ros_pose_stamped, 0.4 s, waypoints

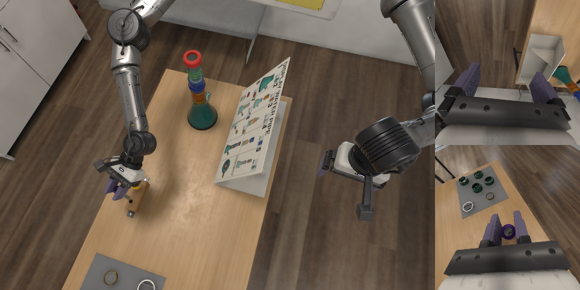R 776 -291 191, 85 -22 -48, -24 -97 1, 25. L 562 277 388, 0 0 -100, 0 -100 0, 94. Base. Camera 828 97 991, -35 -18 -92, -37 93 -4
right_pose: {position: {x: 0.7758, y: -0.2912, z: 0.1914}, orientation: {x: 0.854, y: -0.101, z: 0.506, w: 0.066}}
right_gripper: {position: 0.0251}
left_pose: {position: {x: 0.5616, y: 0.2771, z: 0.3884}, orientation: {x: 1.000, y: 0.000, z: 0.000, w: 0.000}}
left_gripper: {position: 0.0940}
base: {forward: 0.0000, left: 0.0000, turn_left: 0.000}

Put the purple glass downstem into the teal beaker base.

right_pose: {position: {x: 0.6979, y: -0.2969, z: 0.2391}, orientation: {x: 0.831, y: 0.025, z: 0.555, w: 0.043}}
right_gripper: {position: 0.0193}
left_pose: {position: {x: 0.5614, y: 0.2767, z: 0.3879}, orientation: {x: 1.000, y: 0.000, z: 0.000, w: 0.000}}
base: {forward: 0.0000, left: 0.0001, turn_left: 0.000}
